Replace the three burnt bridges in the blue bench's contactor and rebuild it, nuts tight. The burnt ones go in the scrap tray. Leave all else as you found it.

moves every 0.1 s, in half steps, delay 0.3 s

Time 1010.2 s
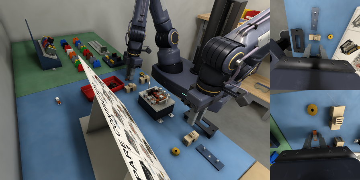C538 R499618427487599491554500416025e518504486 L554597335500600500416500446027e619506365

R501474498506428495500
R503492500509404494500
R502500501511394495500e472510497
R502500501510390497500
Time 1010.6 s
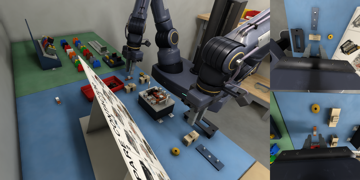C538 R499609427489599491567500425025e523502492 L554597335500600500416500446027e619506365

R500500503511390498500
R500500503512394501500
R499500502508420503500
R500498503505446504500
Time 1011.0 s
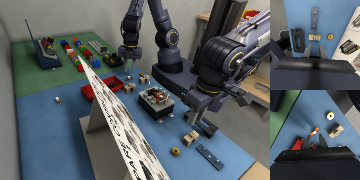C538 R499608427499600493600500491028e519504492 L554597335500600500416500446027e619505365

R502498501502472501500
hold
hold
hold
